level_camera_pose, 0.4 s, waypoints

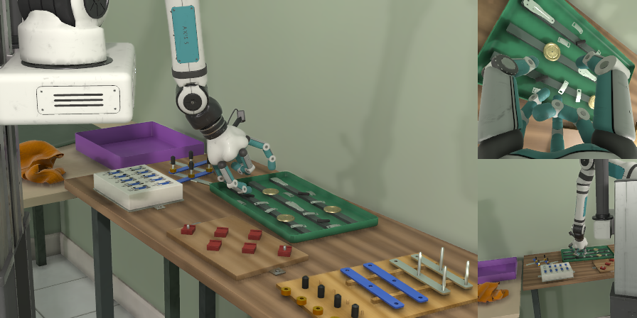R 32 575 1732, 51 84 19, 13 14 -98, 52, tips 0 -60 147, 56 -18 146, -12 -17 93, -13 18 147, -21 -7 146. Camera 634, 0 29 96, 100 -1 0
R508644683551584519513514402052t500500500i500500500m500500500r500500500l500500500

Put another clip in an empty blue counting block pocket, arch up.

R516647679550585518508516402052i501500501
